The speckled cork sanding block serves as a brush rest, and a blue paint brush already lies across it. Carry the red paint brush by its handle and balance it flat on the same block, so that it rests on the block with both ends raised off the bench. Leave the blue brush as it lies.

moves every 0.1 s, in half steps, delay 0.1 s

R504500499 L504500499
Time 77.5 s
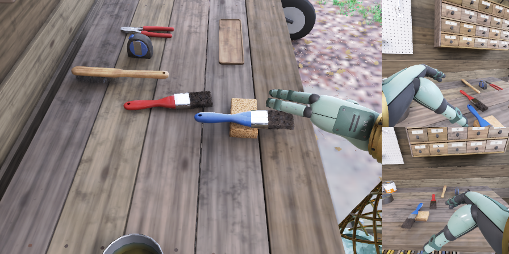C545 R593582445470567432408496538080t513490603i518589604m503590605e682545464 L540585346483556581595531498081t513510603i518411604m503411605e568533346

R504504499 L504504499
R504516499e496516501 L504514499e500516502
R502530500e498534500 L502530500e501532504
R502542500e496544501 L502542500e499542502
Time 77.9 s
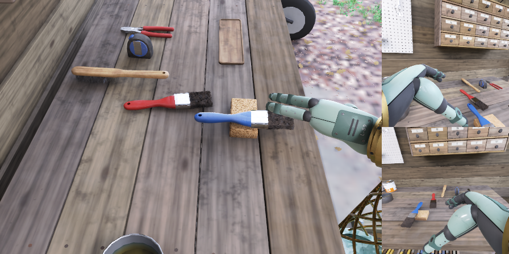C545 R593586445470567432408496538080t513490603i518589604m503590605e682549464 L540589346483556581595531498081t513510603i518411604m503411605e568536345

R504552501e497548505 L502552501e495546497
R504552501e497546505 L504550501e495546497
R504542499e496542501 L504542499e498542500
R504538499e498540500 L504536499e501540504
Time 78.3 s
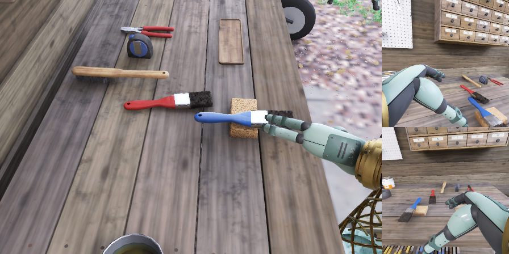C545 R593598446470567432408496538080t513490603i518589604m503590605e682559464 L540601346483556581595531499081t513510603i518411604m503411605e567546345

R504538499e498540500 L504538499e500540502
R504540499e496540501 L504540499e500540502
R502540500e496540501 L504538499e500540502
R502538500e498540500 L502538500e501540504
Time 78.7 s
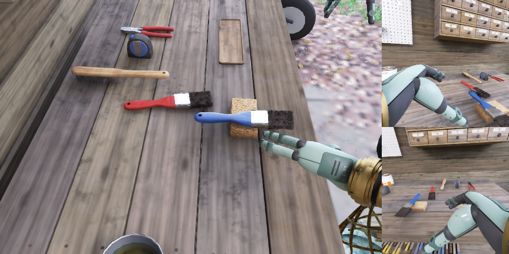C545 R593605446470567432408496538080t513490603i518589604m503590605e682567464 L540608346483556581595531499081t513510603i518411604m503411605e567555345

R504530499e500538498 L502532500e504536507
R504518499e500526498 L504518499e504524509
L504504501
hold
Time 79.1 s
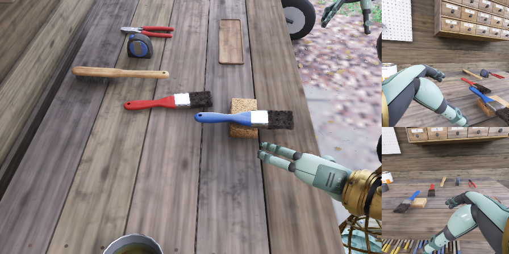C545 R593610445470567432408496538080t513490603i518589604m503590605e682573464 L540612346483556581595531498081t513510603i518411604m503411605e568560346

hold
hold
L497500505501504504500t500496501i500504501m500504500
L493500514501508506500t500488501i500512501m500512500
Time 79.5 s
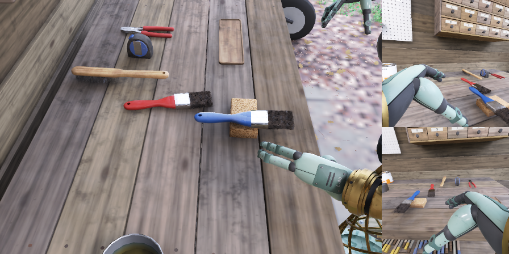C545 R593610445470567432408496538080t513490603i518589604m503590605e682573464 L539612347484556582595532497081t513509604i518412605m503411605e568560346

L485500524505514511500i500513501m500512500
L477498534506520517500t500488500i500511500m500512500
L469498542506524523500t500498500i500501500m500501500
L465498550506524525500t500486500i500508500m500505500
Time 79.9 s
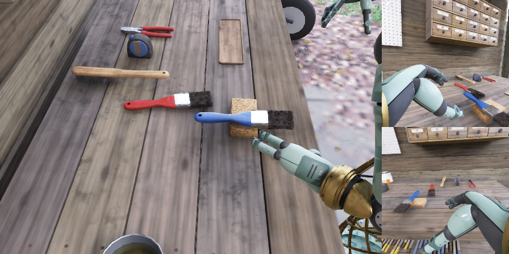C545 R593610445470567432408496538080t513490603i518589604m503590605e682573464 L533612355490550586588545484059t513496605i518425606m503424605e566561345

L462498556505522528500t500495500i500503500m500505500
L458498564500516533500m500505500
L455498571494506534500t500492499i500506499m500504499
L452498575487498532500t500501500i500501500m500501500
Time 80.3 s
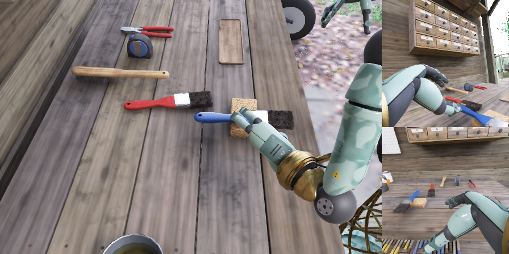C545 R593610445470567432408496538080t513490603i518589604m503590605e682573464 L523612370487549586573563475043t513487604i518432605m504430605e564563346

L456498572482488527500i500499500
L460498565477482522500e508488566
L467498558473480515500e513490585
L468500555472478511500
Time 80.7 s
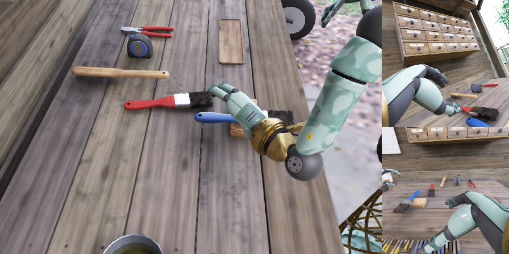C545 R593610446470567432408496538080t513490603i518589604m503590605e682573464 L514612382472559576567569471048t513491605i518430605m504430605e566561360

L469502551469478509500
L473502548469480508500
L472502546468482506500
L472502546466484504500
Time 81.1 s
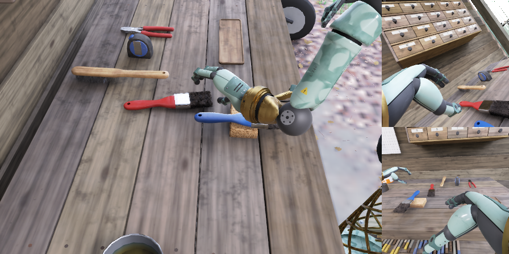C545 R593610446470567432408496538080t513490603i518589604m503590605e682572464 L506613394457574552568564465048t513491605i518430605m504430605e573559376

L472504546466488502500
L472506544466490502500
L469508542465494500500
L469510542463498501500
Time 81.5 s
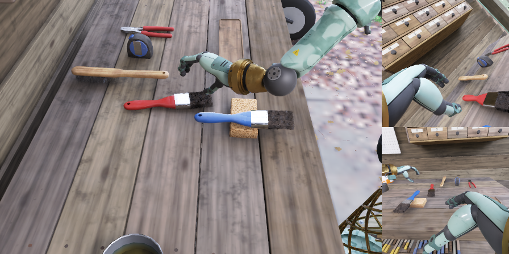C545 R593610446470567432408496538080t513490603i518589604m503590605e682572464 L500615402455584530571554454048t513491605i518430605m504430605e578563387

L471512540463502501500
L470514538465504500500
L470516536465508500500
L471520534467514502500
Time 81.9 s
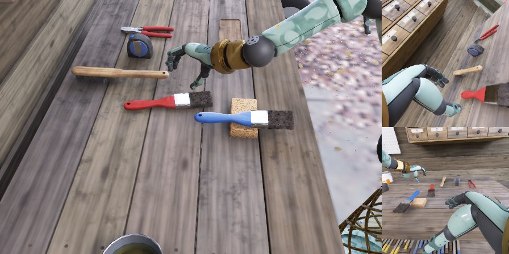C545 R593610446469567432408496538080t513490603i518589604m503590605e682572464 L492619411456590505568537437048t513491605i518430605m504430605e577567392

L473522531467516502500
L474522529469518501500
L475526525472522503500
L477530522472524503500
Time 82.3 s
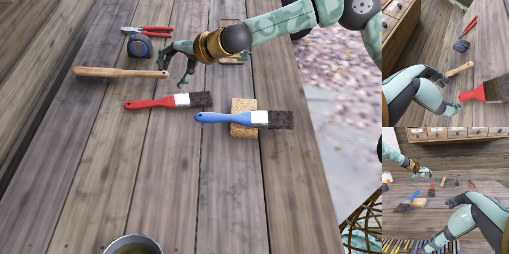C545 R593610446470567432408496538080t513490603i518589604m503590605e682572464 L485624417454589492557522420048t513491605i518430605m504430605e570574393

L480532519472524503500
L481536515474524504500
L480548511480520503500
L477556508484516502500
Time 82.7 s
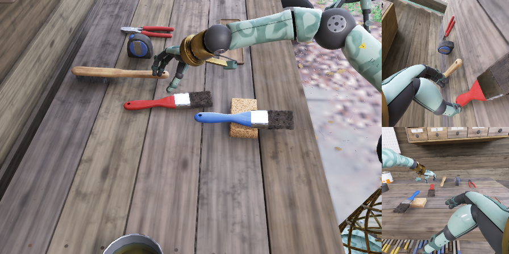C545 R593610446469567432408496538080t513490603i518589604m503590605e682572464 L480632421451586484544508411048t513491605i518430605m504430605e562585393

L484550502
L493534498
L499516496
L505504497
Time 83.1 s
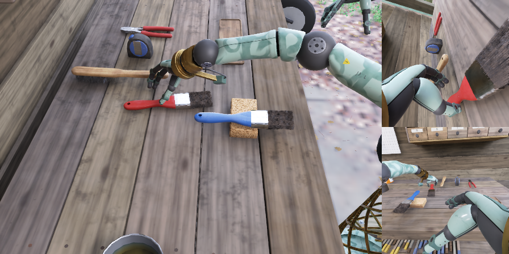C545 R593610446470567432408496538080t513490603i518589604m503590605e682572464 L477640421450585482541505409048t513491605i518430605m504430605e558593391

hold
hold
hold
hold
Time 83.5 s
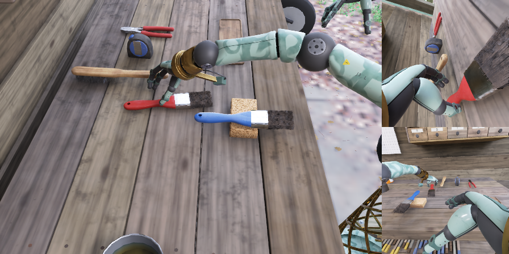C545 R593610446470567432408496538080t513490603i518589604m503590605e682572464 L477640421450585483541505409048t513491605i518430605m504430605e558593391

L507500496
L509498494
L509498494
hold
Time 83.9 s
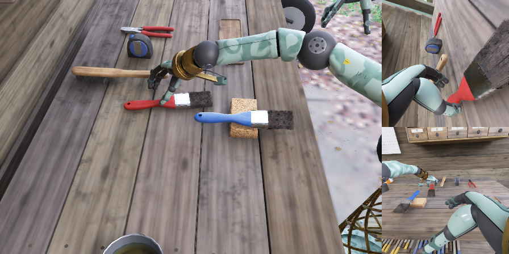C545 R593610446470567432408496538080t513490603i518589604m503590605e682572464 L478640421450585483541505409048t513491605i518430605m504430605e559592392

hold
hold
L505502497
L503506495500502500500
L501508494
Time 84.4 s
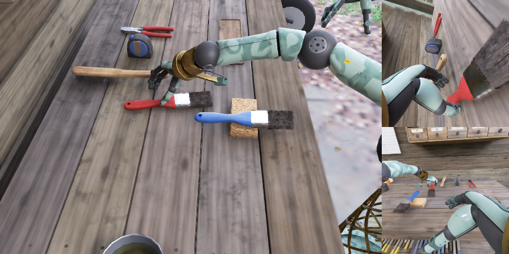C545 R593610446470567432408496538080t513490603i518589604m503590605e682572464 L477640421450585483540505409048t513491605i518430605m504430605e558592392

L499510494
L499510494499500502500
L501508494
L501508496
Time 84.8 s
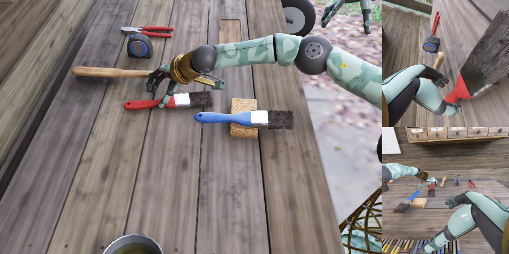C545 R593610446470567432408496538080t513490603i518589604m503590605e682572464 L476642420449584482540505408048t513491605i518430605m504430605e557594391

L499508496
L499508494
L501508494
L503508495
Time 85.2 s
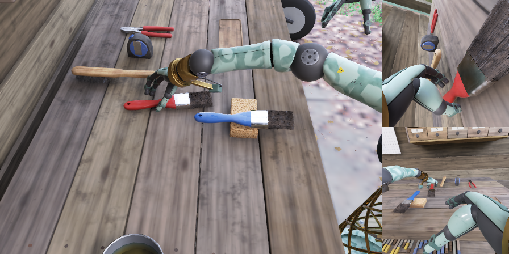C545 R593610446470567432408496538080t513490603i518589604m503590605e682572464 L474644420449584482540505408048t513491605i518430605m504430605e555597389

L505510495
L505510495
L507500496
hold
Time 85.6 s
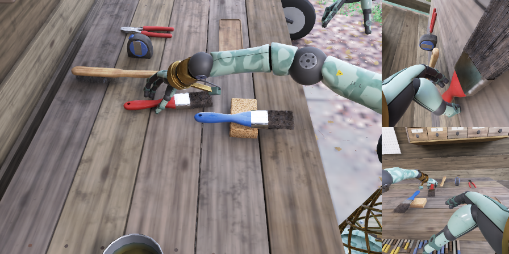C545 R593610446469567432408496538080t513490603i518589604m503590605e682572464 L474645420449584482540505408049t512491605i517430605m504430605e555599389

Lt501501500
hold
hold
hold
Lt501499500i500501500m500502500
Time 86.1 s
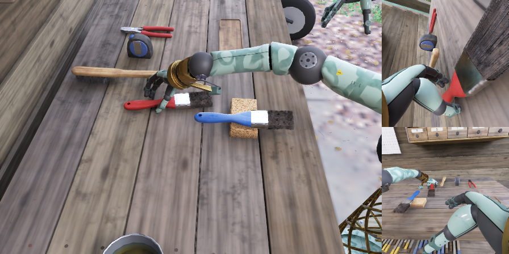C545 R593610446470567432408496538080t513490603i518589604m503590605e682572464 L474645420449584482540505408049t512491605i518430605m504430605e555598389

Lt500495500i500505500m500505500
Lm500505500
Lt500495500i500505500m500505500
Lt500496500i500505500m500505500
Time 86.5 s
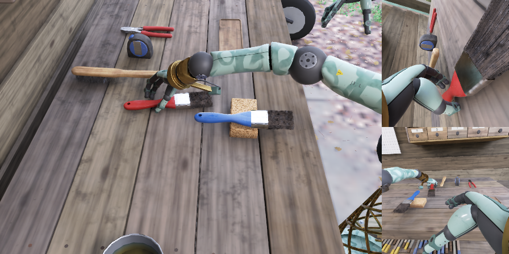C545 R593610446470567432408496538080t513490603i518589604m503590605e682572464 L474645420449584482540505408039t512487605i517434606m504436605e555598389

Lt500496500i500505500m500505500
Lt500496500i500506500m500505500
Lt500496500i500506500m500505500
Lt500495500i500506500m500505500
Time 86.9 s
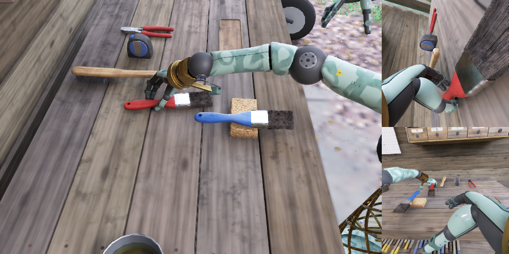C545 R593610446470567432408496538080t513490603i518589604m503590605e682572464 L474645420449584483540505408028t512482605i517440606m504442605e555598389

Lt500495500i501507500m500505500
L505500495t500495500i501507500m500505500
Lt500500499i500507500m500501500
Li500508499m500500499
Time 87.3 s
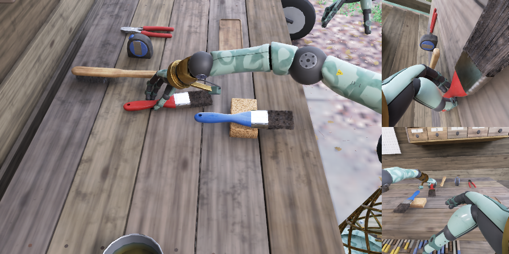C545 R593610446470567432408496538080t513490603i518589604m503590605e682572464 L474645420449584483540505408022t513480605i518446606m504445606e555599389

Li500508499
Li500505499m500501499
Lt501491499i500506498m500503499
Lt502483496i500509496m500505498
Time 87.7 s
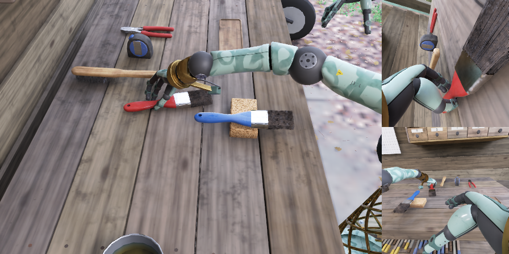C545 R593610446470567432408496538080t513490603i518589604m503590605e682572464 L474645420449584483540505408019t513480604i518449606m504446604e555599389

Lt502479494i499512495m500506498
Lt502482495
Li499513495m500506498
hold
